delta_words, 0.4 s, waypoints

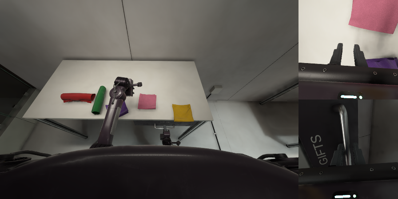R 130 872 258, 0 45 89, 0 89 -45, 21. L -126 629 468, 12 90 42, 0 42 -91, 25. Base. Head 0 58. Camera 1641, 0 85 53, 100 0 0

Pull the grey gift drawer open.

R right 0 tipaway 0 close 12 B500500500 E500500
